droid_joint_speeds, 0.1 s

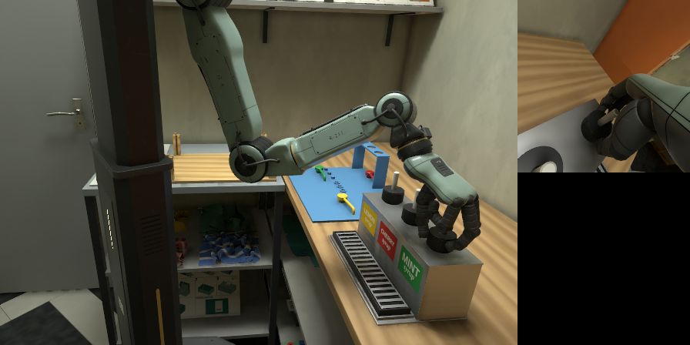R joints 56 13 110 -21 -88 27, 340 -498 167, 0 -5 -100, 1 -100 5, 38, tips 9 27 147, 32 87 150, 8 83 149, -13 50 70. Torso joints 771. Base. Camera -308 -800 533, 52 77 -37, 83 -56 3

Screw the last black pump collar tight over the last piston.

[-0.17, 0.15, -0.22, -0.45, -0.31, 0.77, 0.83, 0.000, 0.000, 0.000, 0.000, 0.000, 0.000, 0.000, 0.000, 0.000, 0.000, 0.000, 0.000, 0.000, 0.000, 0.000, 0.00]
